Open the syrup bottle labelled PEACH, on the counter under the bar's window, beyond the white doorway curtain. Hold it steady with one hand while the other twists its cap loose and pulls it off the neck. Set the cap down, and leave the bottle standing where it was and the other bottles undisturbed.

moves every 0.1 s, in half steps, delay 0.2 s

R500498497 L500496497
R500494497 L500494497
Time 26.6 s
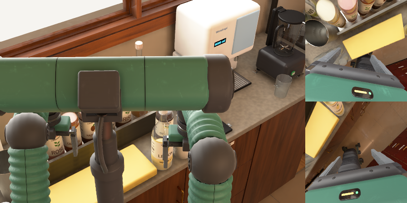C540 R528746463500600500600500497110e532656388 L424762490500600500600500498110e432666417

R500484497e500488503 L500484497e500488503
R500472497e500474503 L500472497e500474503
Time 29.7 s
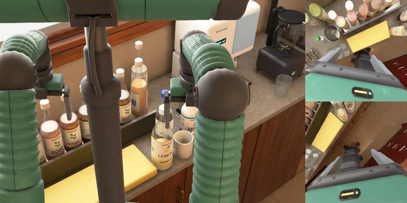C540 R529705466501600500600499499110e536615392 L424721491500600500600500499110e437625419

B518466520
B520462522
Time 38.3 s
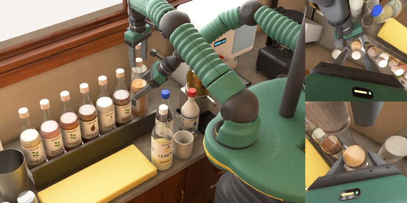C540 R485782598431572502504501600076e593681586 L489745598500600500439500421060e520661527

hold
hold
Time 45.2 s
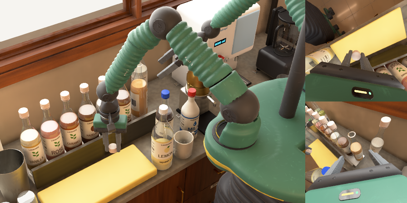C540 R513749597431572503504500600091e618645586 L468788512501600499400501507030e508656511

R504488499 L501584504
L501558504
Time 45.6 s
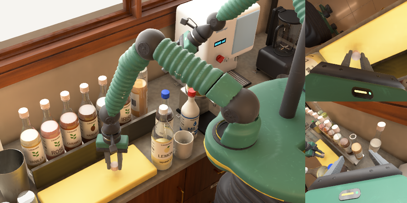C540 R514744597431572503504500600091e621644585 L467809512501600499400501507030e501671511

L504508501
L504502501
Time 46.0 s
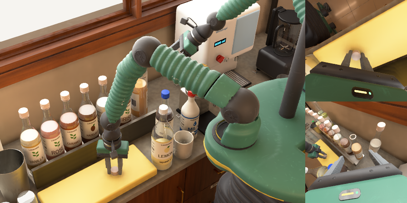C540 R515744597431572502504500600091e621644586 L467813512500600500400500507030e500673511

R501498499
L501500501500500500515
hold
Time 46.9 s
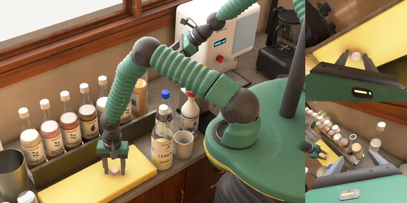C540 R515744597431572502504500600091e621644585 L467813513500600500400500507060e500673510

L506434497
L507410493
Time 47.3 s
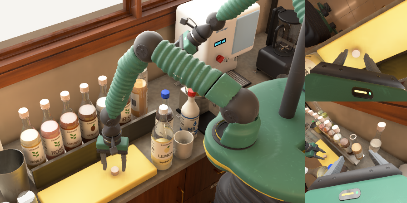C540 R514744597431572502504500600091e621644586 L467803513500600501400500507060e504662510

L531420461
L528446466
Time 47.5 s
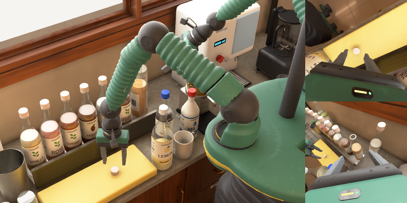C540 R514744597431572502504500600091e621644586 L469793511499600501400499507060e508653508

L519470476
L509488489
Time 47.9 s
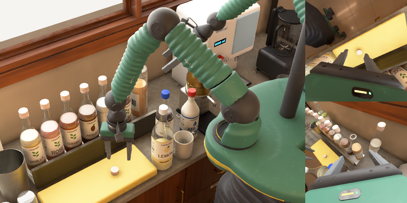C540 R515744597431572502504500600091e621644586 L473783505499600501400499507060e511646505

hold
hold
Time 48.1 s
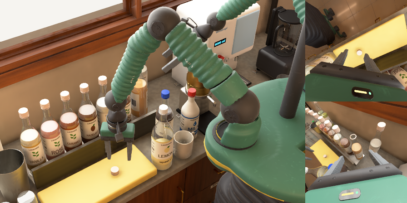C540 R514744597431572502504500600091e621644586 L473783505500600501400500507060e511646505

hold
hold
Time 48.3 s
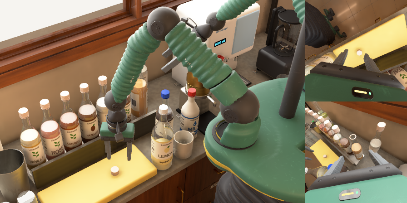C540 R514744597431572502504500600091e621644586 L473784505500600500400500507060e511646505

hold
L501498501
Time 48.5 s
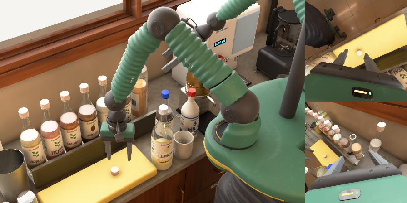C540 R515744597431572502504500600091e621644586 L474783505500600500400500507060e511646505

hold
L503496500
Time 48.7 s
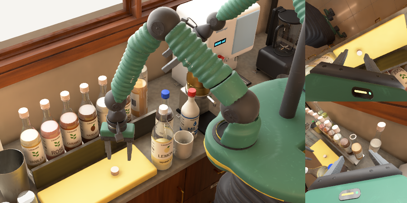C540 R515744597431572502504500600091e621644586 L473784505500600500400500507060e511646505

hold
hold
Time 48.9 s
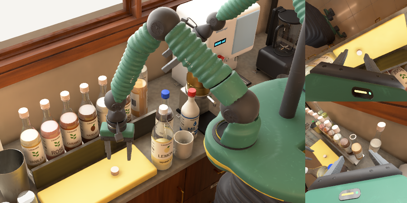C540 R514744597431572502504500600091e621644586 L473784505500600500400500507060e511646505

hold
hold
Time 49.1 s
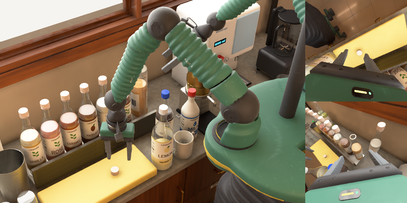C540 R515744597431572502504500600091e621644586 L473784505500600500400500507060e511646505

hold
hold
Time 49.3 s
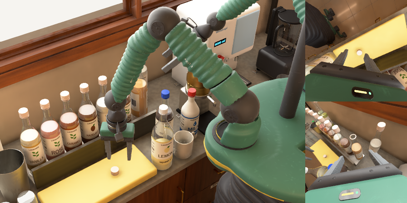C540 R515744597431572502504500600091e621644586 L473783505500600500400500507060e511646505

hold
hold
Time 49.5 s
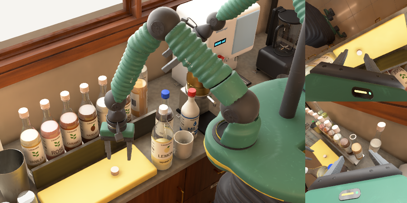C540 R515744597431572502504500600091e621644586 L473784505500600500400500507060e511646505

hold
hold
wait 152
done
